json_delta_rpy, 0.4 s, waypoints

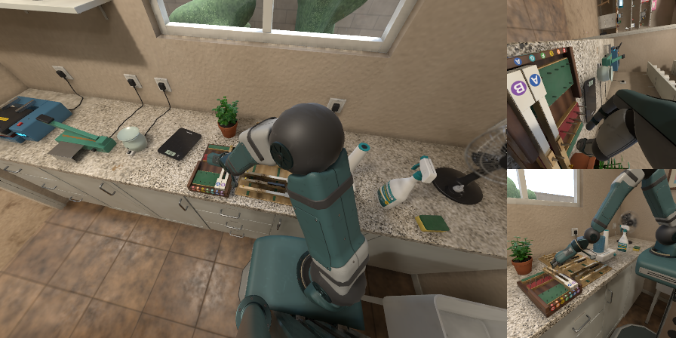R 454 415 132, 67 1 -74, 1 100 3, 9, tips 15 29 124, 15 64 126, 7 43 73. Base. Head 10 56. Camera 10 186 757, 55 10 -83, 17 -98 0

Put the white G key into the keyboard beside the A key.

{"arm": {"position": {"x": -7.1, "y": -59.7, "z": -2.6}, "rotation": {"roll": -24.2, "pitch": 8.9, "yaw": 8.1}, "grip": 0.09, "thumb": {"thumb_x": -0.1, "thumb_y": 0.3, "thumb_z": -0.1}, "index": {"index_x": -0.2, "index_y": -0.3, "index_z": -0.1}, "middle": {"middle_x": -0.5, "middle_y": -0.2, "middle_z": 1.1}}}
